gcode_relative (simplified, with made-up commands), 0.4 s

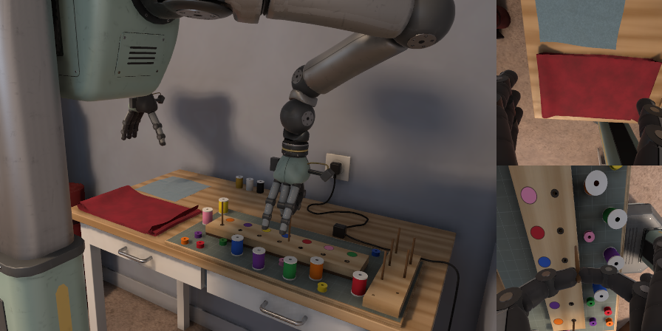R 372 -264 128, -3 0 -100, -100 -2 3, 0, tips 0 -10 128, 23 85 143, 0 7 130, -23 79 145. L 480 318 213, 0 0 -100, 0 -100 0, 126, tips 0 76 145, 23 -74 147, 0 -74 147, -23 -74 147. Base. Camera -423 -632 501, 82 50 -28, 53 -85 3

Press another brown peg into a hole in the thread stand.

T1 G91 G1 X7.2 Y89.3 Z-4.1 A-0.1 B0.9 C0.0 S0.4
T2 G91 G1 X0.0 Y0.4 Z-0.1
